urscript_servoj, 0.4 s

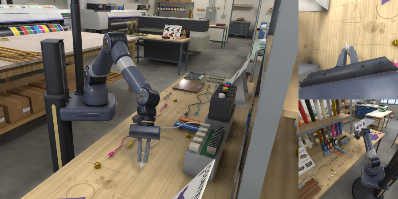R joints 63 57 56 -25 45 52, 304 -636 66, -9 -49 -87, -98 18 0, 13. Torso joints 523. Base. Camera 249 -1365 585, 9 93 -37, 100 -8 4
servoj([1.1052, 1.0032, 0.9689, -0.4387, 0.7903, 0.9029])
rq_move(224)
set_torso([0.523])
set_base([0.000, 0.000, 0.0000])

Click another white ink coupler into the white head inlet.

servoj([1.0765, 0.8570, 1.1414, -0.2013, 0.6498, 0.3804])
rq_move(255)
set_base([0.000, 0.000, -0.0001])
